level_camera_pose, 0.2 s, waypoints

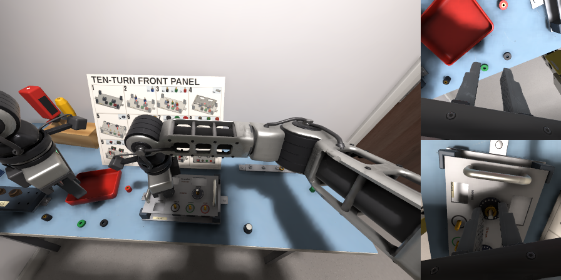R -119 415 213, 0 100 0, -31 0 95, 21. L -311 341 180, 0 100 0, 76 0 -65, 28. Base. Head 0 46. Camera 473, 0 72 70, 100 0 0
R470604303500600500469500595021 L422585295500600500576500435028 B500500500 E500500

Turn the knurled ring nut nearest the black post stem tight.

R470604303500600500441500581021 L422585295500600500575500434028 E504499
